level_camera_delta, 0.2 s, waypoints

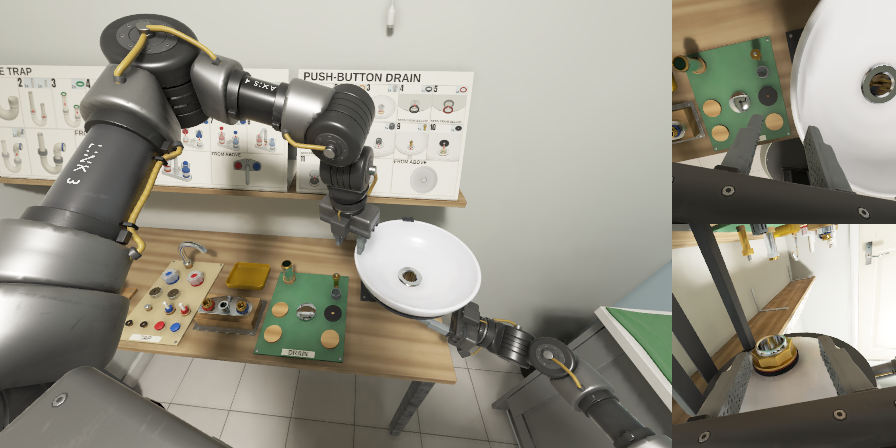R 224 560 354, -90 -12 43, -43 0 -90, 67. L 31 391 402, 6 99 15, 86 2 -51, 43. Base. Head 21 40. Camera 1469, 0 64 77, 100 0 0

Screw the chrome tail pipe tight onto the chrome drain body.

R471504462499501497500 L450523505504491498510 B500500500 E500500
